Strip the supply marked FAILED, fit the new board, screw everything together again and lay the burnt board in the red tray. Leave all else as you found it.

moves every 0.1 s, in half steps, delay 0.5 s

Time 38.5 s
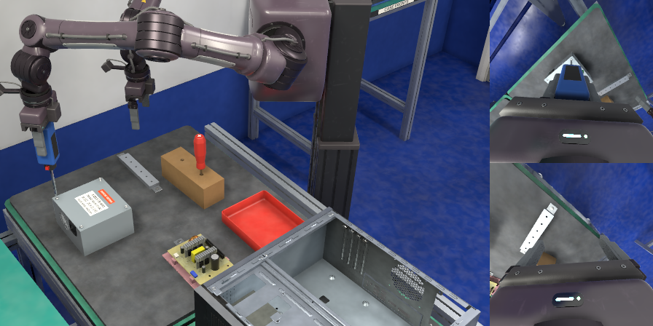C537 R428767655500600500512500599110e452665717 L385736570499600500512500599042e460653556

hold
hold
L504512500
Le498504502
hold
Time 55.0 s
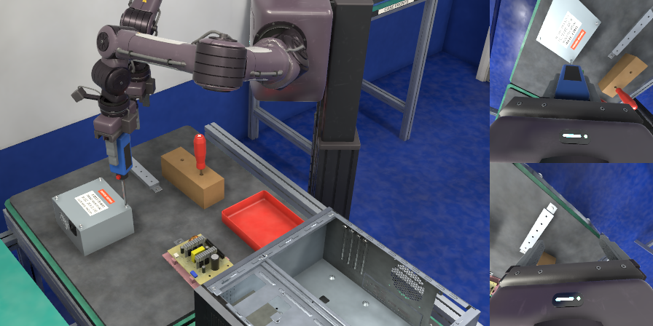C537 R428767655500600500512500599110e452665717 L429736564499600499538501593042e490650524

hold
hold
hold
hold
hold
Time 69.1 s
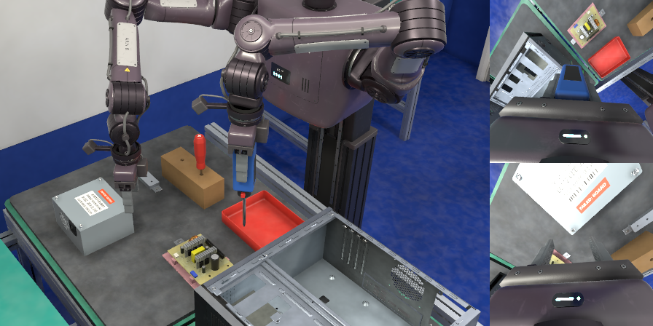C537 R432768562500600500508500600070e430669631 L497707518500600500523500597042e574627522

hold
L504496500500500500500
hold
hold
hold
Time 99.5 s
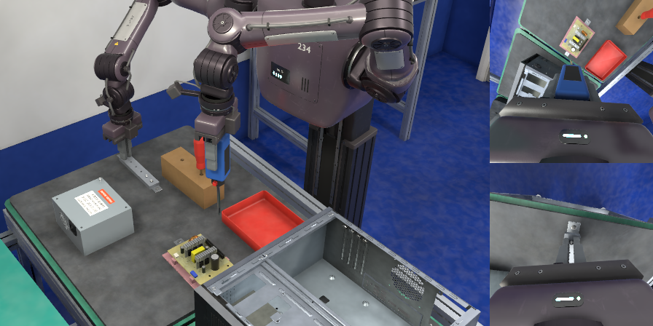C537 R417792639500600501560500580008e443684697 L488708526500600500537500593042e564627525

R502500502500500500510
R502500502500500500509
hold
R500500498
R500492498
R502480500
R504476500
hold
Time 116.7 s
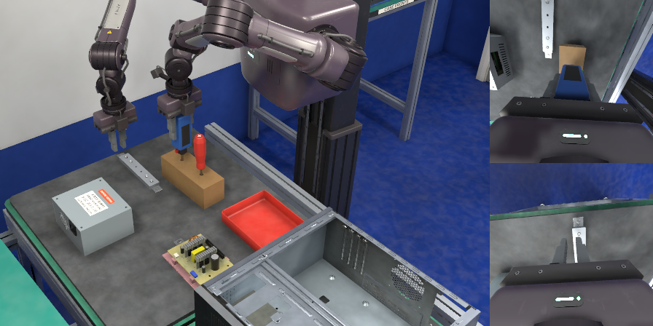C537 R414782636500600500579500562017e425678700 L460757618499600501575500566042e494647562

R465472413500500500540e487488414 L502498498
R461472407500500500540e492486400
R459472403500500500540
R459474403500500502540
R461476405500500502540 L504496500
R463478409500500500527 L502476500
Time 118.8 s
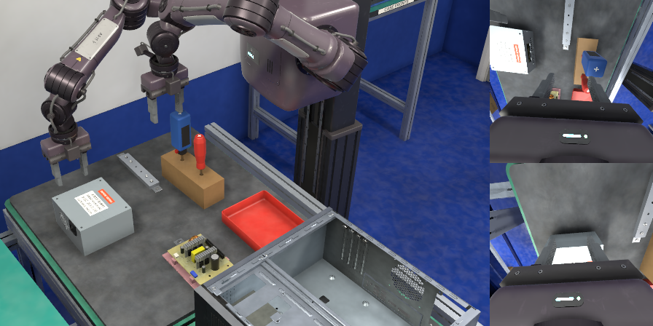C537 R392770586500600500579500562061e429678647 L451735600499600501576500565061e505637553

L459550421498502502500
L459550423e474562482
L459552425500502500500e472580478
L463554425e472584484
L465552429498502500500e476578494
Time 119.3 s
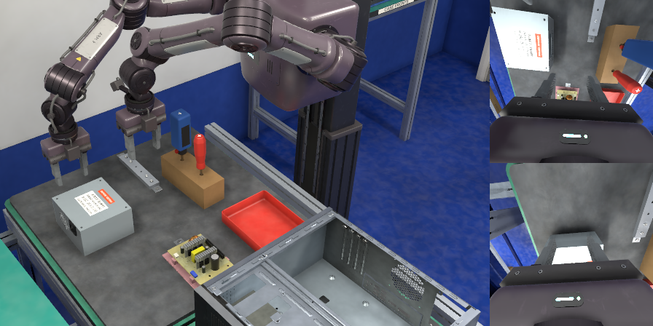C537 R392770586500600500579500562061e429678647 L439747577500600501577499564061e502645548

L471548440e476574504
L481538460
R504498504 L490524478
L496510492
hold
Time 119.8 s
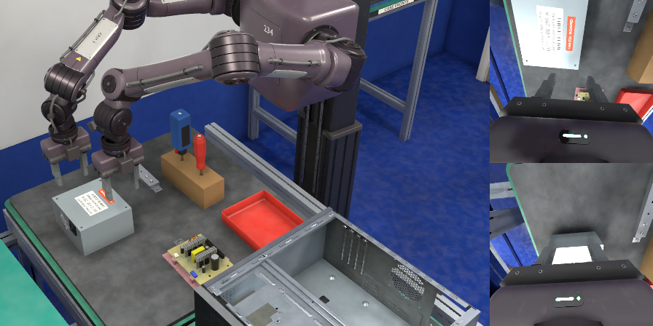C537 R392770586500600500579500562061e429677647 L427762555500600501578499562061e496663543

hold
hold
hold
hold
hold
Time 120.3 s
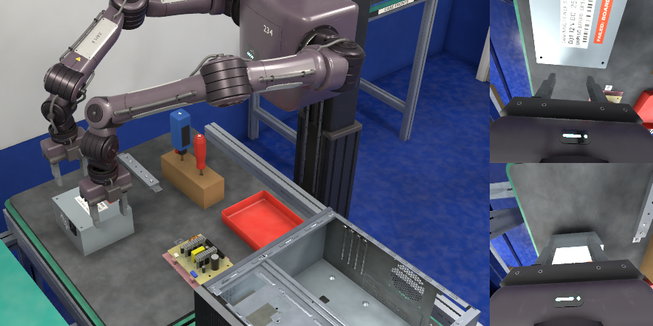C537 R392770586500600500579500562061e429677647 L423770547500600500579500562061e493671544

R504498506
hold
hold
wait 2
R504500502
hold
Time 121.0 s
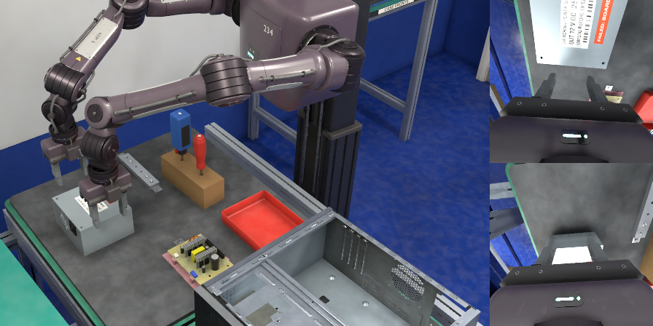C537 R392770586500600500579500562061e429677648 L423770547500600500579500562061e493670544

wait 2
R504516502 L502516500
R504534500 L502536500e490542506
R504546500 L502548500
R504546498 L502548502
R508538496 L500538508
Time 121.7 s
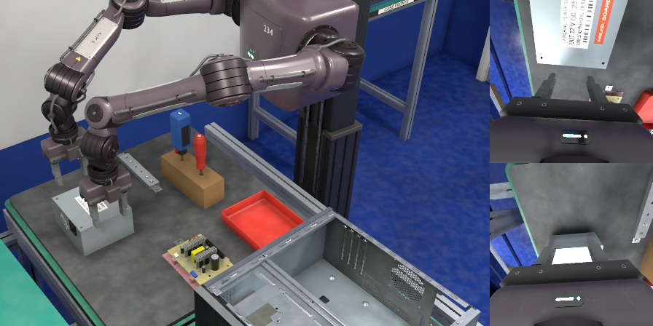C537 R392770586500600500579500562061e429677648 L423770547500600500579500562061e493670544

R512526494 L498526512
R512512494 L496514510
R510504494 L496506512
R510500492 L496500512
R512498492 L496496512
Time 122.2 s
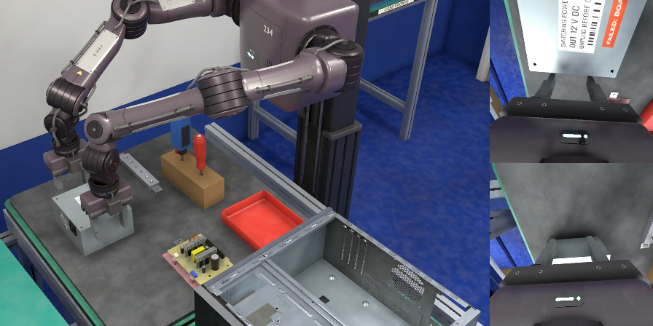C537 R393782585500600500579500562061e430684645 L422782548500600500579500562061e491680546

R512488490 L496488512
R514478490 L496476512
R514464490 L498464514
R514454492 L498454514
R516446492 L498444514
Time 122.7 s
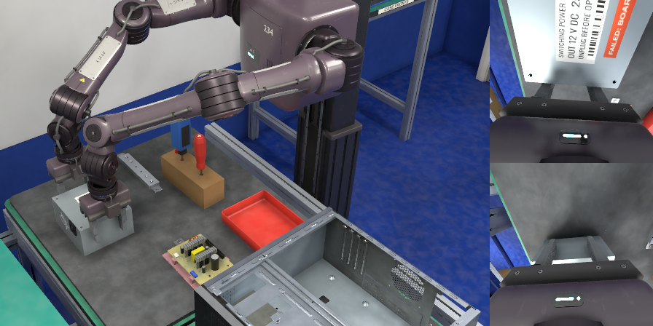C537 R394784584500600501579500562061e431686643 L421784549500600499579500562061e490682549

R514438490 L498438514
R514436490 L498436514
R514438490 L498436512
R514446490e510468486 L498446512
R514458490e510472486 L498458514
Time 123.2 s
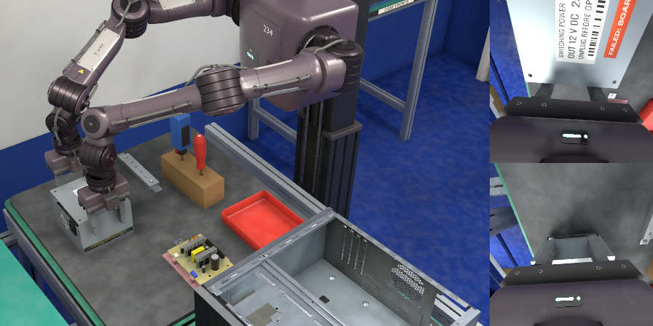C537 R394775584499600501579500561061e430681645 L421775549500600499579500562061e491676547

R514474492 L498474514
hold
hold
hold
R514496490
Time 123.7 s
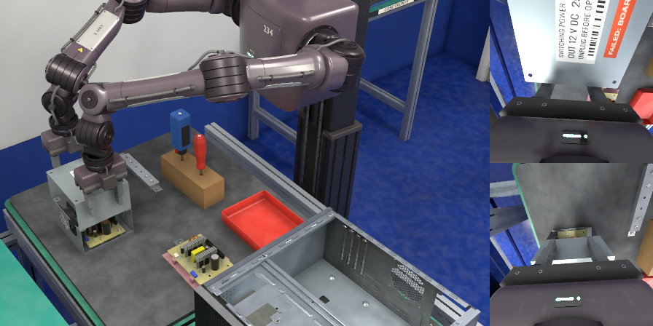C537 R394761584499600501579500561061e430672647 L421761549500600499579500562061e493668546

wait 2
R528482494 L512482516
R546468497e500476510 L530468520
R562466501e500466516 L546466525
R574472503e500470520 L556472527e533474466
R582484505e500472520 L566482529e537478465
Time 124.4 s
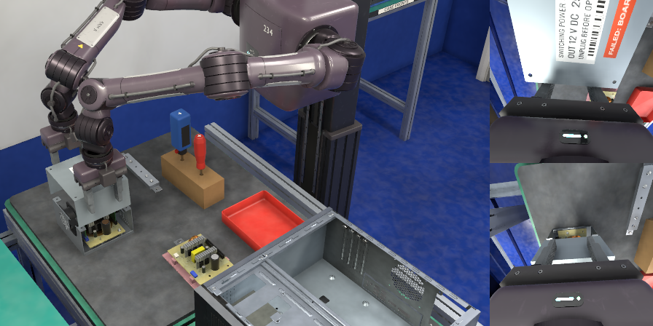C537 R394760584500600501579500561061e430671647 L421760549500600499579500562061e493668546

R588492507e500478518 L572492529
R590496509e498488518 L574496531
R590496509e498494514 L574494531
R584500507 L568498529
R576504505 L560504527
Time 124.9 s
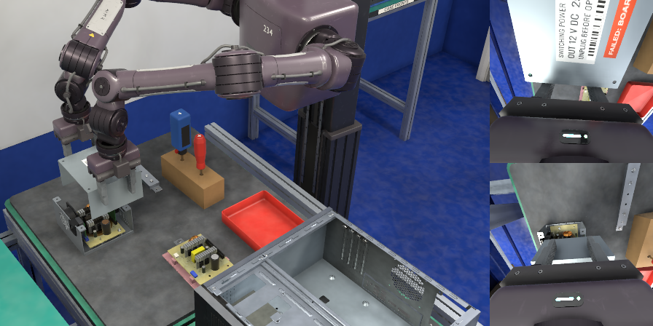C537 R405754587499600501579500561061e428663656 L432754552500600499579501562061e503661535

R560520503 L544520525
R546538499 L530538520
R536558497 L520558518
R528570494 L512568516e484532502
R524576494 L508574514
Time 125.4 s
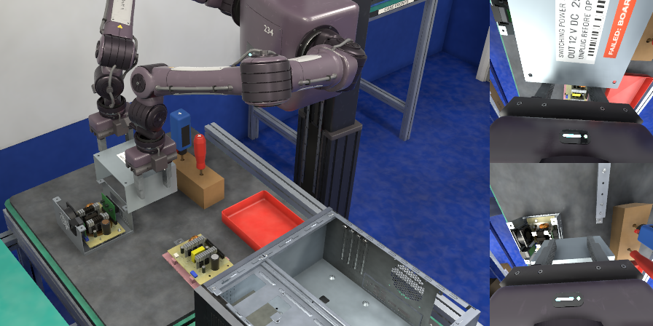C537 R426755592499600501579500561061e427661662 L453755557500600499579501562061e516660525

R518572492 L504570514
R516560492 L500558514
R512544492 L496544512
R510530492 L494530512
R510518490 L494518512
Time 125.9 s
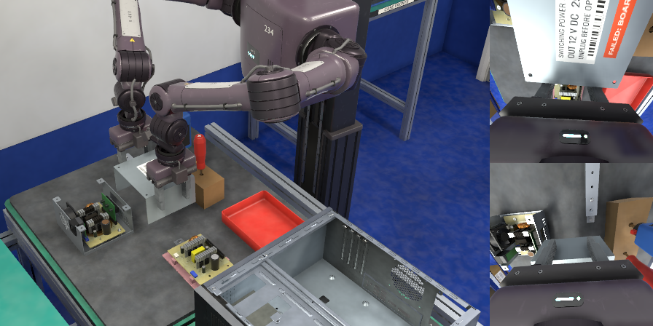C537 R434770594500600501579499561061e425670660 L461770559500600499579500562061e515668523

R510506490 L494506512
hold
hold
L494496512
hold
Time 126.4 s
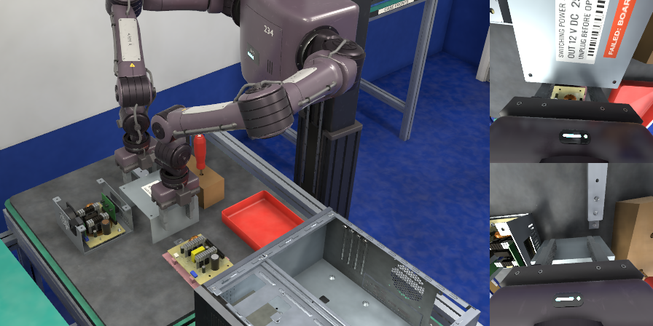C537 R435784594500600501579499561061e425678657 L462784559500600499579500562061e513675523

hold
R506498496 L498498506
R502498502 L502498500
R498494510 L508494494
R494486516 L512488488
R494468512 L512470488500500500500e512480494
R498452506 L508452494e512470496
R500448506 L506448498e512470498
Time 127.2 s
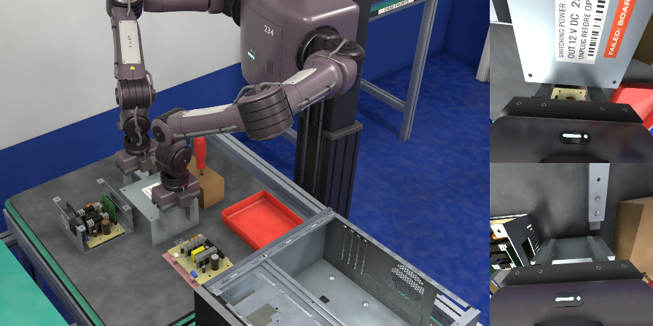C537 R435784594500600500579500562061e425678658 L462784559500600500579500562061e513675523

R500458506 L504456498
R500476502 L502472500
hold
hold
hold
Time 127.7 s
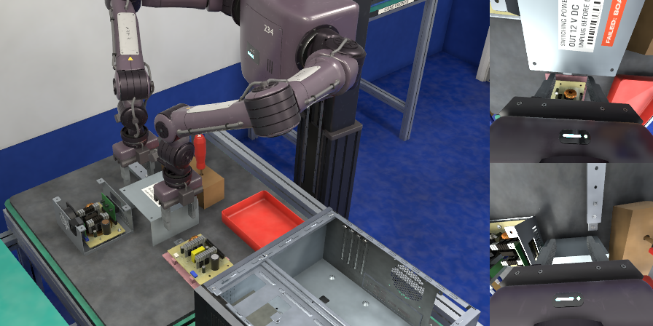C537 R433777596500600500579500562061e424673662 L463777557500600500579500562061e517669521

R502498502
hold
hold
hold
hold
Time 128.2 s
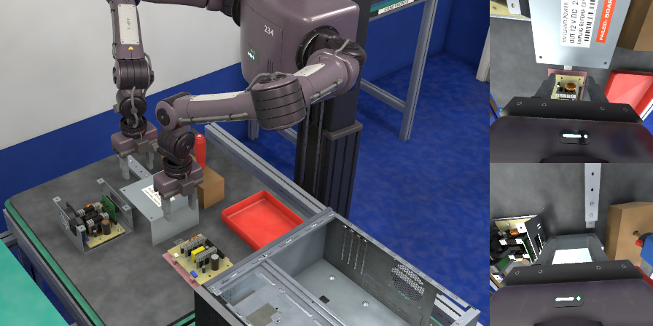C537 R433773596500600500579500562061e425671663 L464772556500600500579500562061e518668521

hold
L500498502
R500498502
L500500502
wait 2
L502498502
B500500496
B500499484
B500499467
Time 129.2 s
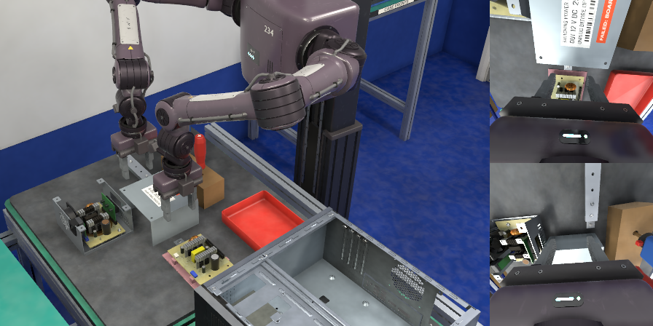C537 R433772597500600500579500562061e425671663 L463773557500600500579500562061e518668521

R500500504 B500499452
B500499441
B500498435
B500498434
B500499437
B500499445
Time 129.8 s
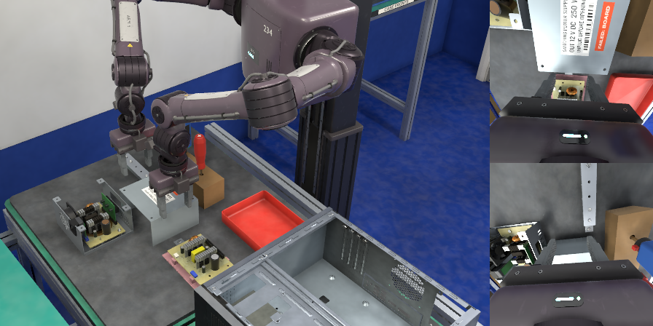C537 R430772604500600500583500556061e427671674 L458773562500600500583500556061e507668524

B500499457
R502498498 B500499472
hold
hold
hold
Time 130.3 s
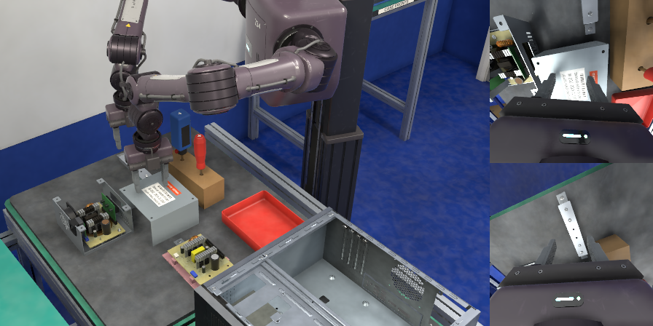C537 R424773633500600500594500535061e438671701 L441772586500600500594500535061e480668536

hold
hold
hold
L494486494500514500500
L484476484500530500500
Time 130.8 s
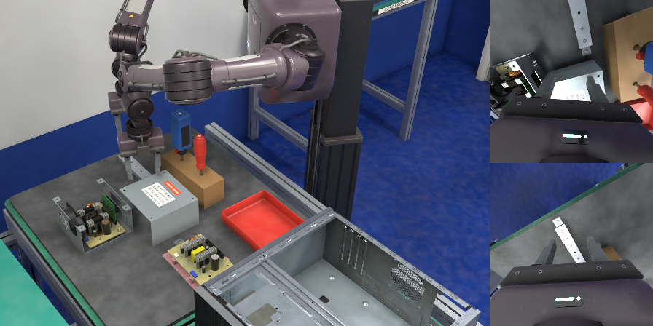C537 R424772641500600500596500528061e441671706 L437772593500600500596500528061e475668539

L472476474500546500500
L464482467500558500516
L461488465500566500500e498480512
L459494463500570502500e496484514
L457496463500572502500e494502508
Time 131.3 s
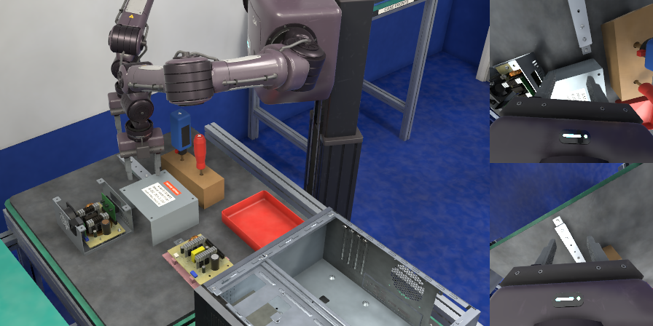C537 R424773641500600500596500528061e441671706 L436771592500600500598500521061e476666539

L461500463498570500500e492520502
L464504467500564500500e490522504
L468508470500556502500
L478508480500540502500
L488506488498524500500e490512510
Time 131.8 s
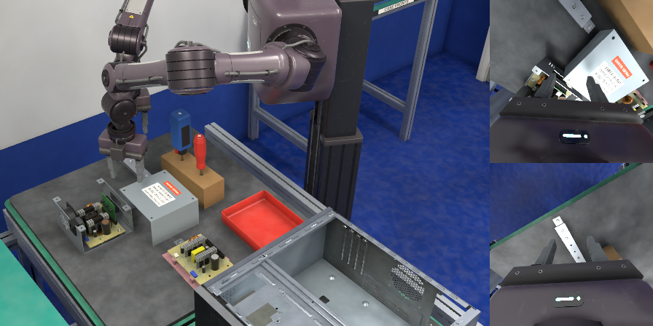C537 R424773641500600500596500528061e441671706 L425768582500600500593500463068e476662540

L496504496
hold
hold
hold
hold
